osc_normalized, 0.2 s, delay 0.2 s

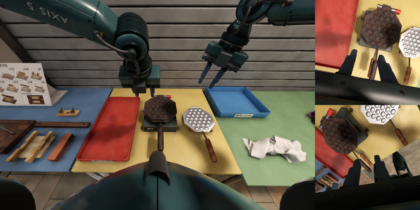R 445 -180 352, 1 21 -98, -47 -86 -19, 31. L 419 48 322, 38 0 -92, 0 -100 0, 46. Base. Head 0 45. Camera 111 0 566, 71 0 -70, 0 -100 0

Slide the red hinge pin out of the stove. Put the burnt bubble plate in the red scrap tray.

[0.149, 0.060, -0.149, 0.098, 0.012, -0.191, 0.44, -0.095, -0.087, -0.226, -0.007, -0.155, -0.002, 0.17, 0.000, 0.000, 0.000, 0.000, 0.000]
